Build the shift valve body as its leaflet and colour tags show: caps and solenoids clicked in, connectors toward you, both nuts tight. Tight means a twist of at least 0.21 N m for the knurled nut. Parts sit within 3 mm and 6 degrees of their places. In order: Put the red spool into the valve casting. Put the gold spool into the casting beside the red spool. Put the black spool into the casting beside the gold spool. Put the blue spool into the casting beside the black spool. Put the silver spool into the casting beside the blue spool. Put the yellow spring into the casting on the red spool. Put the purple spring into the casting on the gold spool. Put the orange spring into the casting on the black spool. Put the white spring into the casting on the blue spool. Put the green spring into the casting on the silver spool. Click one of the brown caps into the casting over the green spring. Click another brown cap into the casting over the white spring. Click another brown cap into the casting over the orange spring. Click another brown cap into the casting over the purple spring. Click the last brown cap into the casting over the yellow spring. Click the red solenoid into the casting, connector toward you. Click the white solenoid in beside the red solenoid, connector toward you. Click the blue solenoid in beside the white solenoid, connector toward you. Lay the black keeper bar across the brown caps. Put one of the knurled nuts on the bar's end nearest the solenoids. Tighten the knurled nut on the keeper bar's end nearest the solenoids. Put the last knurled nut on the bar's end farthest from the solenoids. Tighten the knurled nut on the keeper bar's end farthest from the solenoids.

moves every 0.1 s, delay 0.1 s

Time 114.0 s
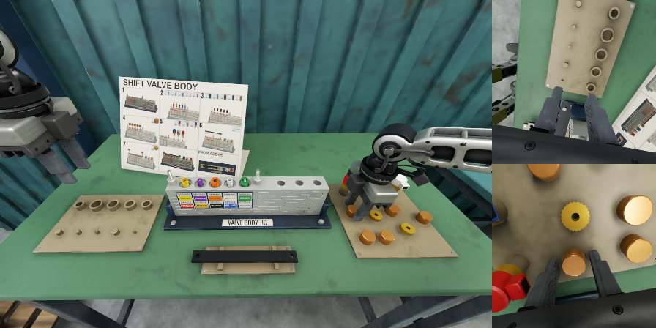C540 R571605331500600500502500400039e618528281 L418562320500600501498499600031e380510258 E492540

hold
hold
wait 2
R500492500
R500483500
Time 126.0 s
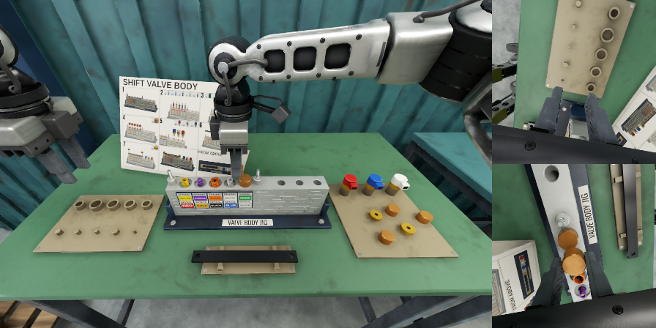C540 R492572334500600499502499400028e559510314 L418562320500600501498499600031e381510258 E492540

R495506501
R499502500
hold
hold
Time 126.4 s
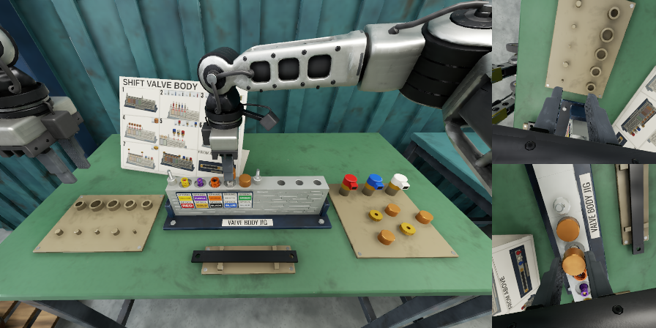C540 R490574335500600500502500400028e558511314 L418562320500600501498499600031e381510258 E492540

R500505500
R500511499
R500513499
R500511500
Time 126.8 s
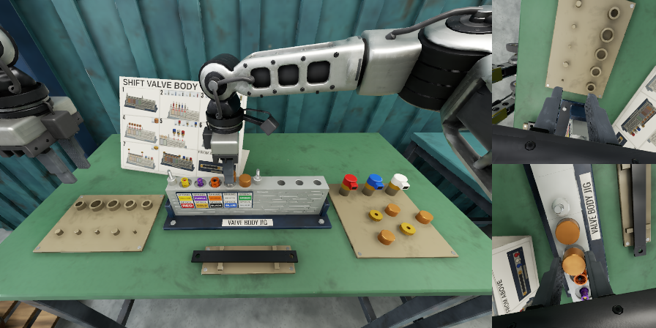C540 R490577334500600500502500400028e558512314 L418562320500600501498499600031e380510258 E492540

R500509500
R500508500
R500508500
R500511500
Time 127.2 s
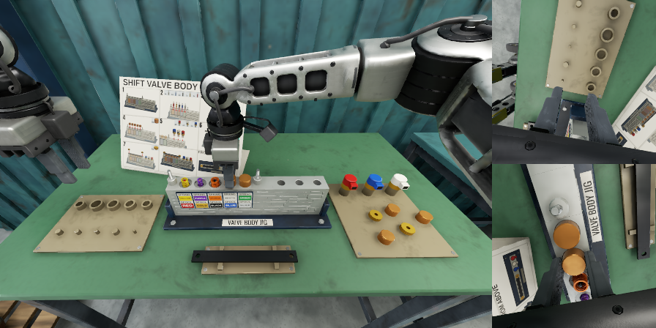C540 R490580335500600500502500400028e558513315 L418562320500600501498499600031e380510258 E492540

hold
R501510500
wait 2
R501504500
R501499500
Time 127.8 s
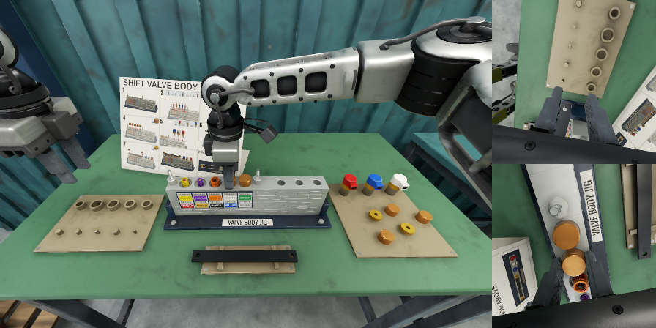C540 R489580335500600500502500400028e558514315 L418562320500600501498499600031e380510258 E492540

R501498500
hold
hold
hold
R501498500500500500514
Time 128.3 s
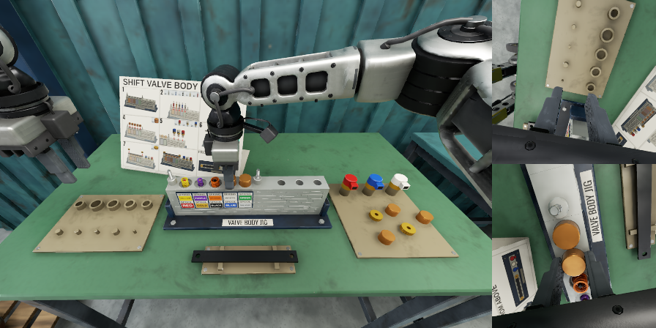C540 R490580334500600500502500400028e558514315 L418562320500600501498499600031e381510258 E492540

R501498500500500500513
hold
hold
R499499500
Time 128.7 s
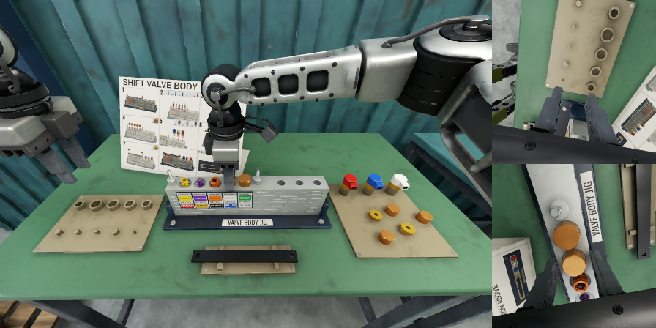C540 R490580334500600500502500400041e558513315 L418562320500600501498499600031e380510258 E492540

R499493500
R500486500
R504481499e504487496
R509481498500500500506
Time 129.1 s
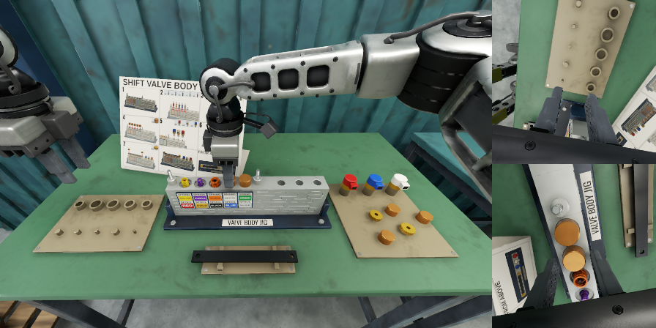C540 R490576334500600500502500400041e559510314 L418562320500600501498499600031e381510258 E492540

R516485496
R523490494
R534493492
R543495490
